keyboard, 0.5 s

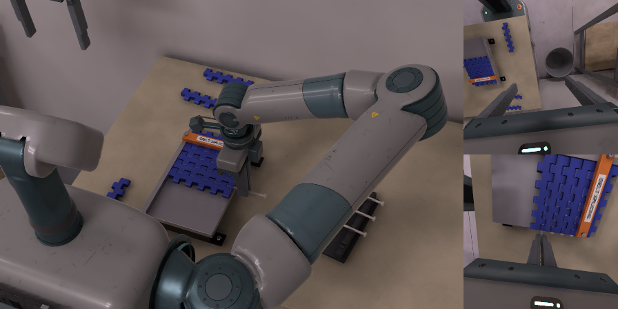R -61 1158 876, 0 100 0, 38 0 93, 4. L -447 905 1120, 0 100 0, -93 0 38, 128. Base. Camera 1215, -6 76 64, 100 8 0

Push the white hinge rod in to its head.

R> w1 z20
